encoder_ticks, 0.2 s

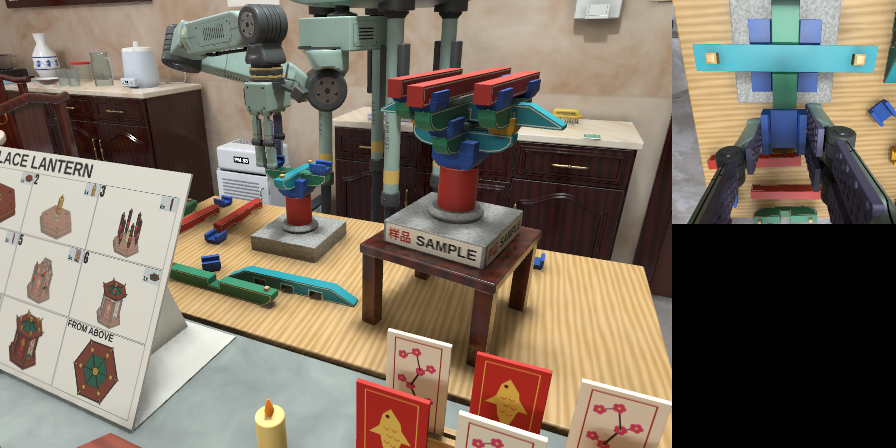R joints 33 105 -72 123 -67 96 -19, 544 198 184, 0 0 -100, 93 37 0, 33. Torso joints 615. Base. Camera 1069 962 421, -62 -68 -39, -73 68 -2
2425,3248,1225,3445,1284,3138,1836,33,615,0,0,2048

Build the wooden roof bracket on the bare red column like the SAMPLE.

2425,3248,1225,3445,1284,3138,1836,44,615,0,0,2048
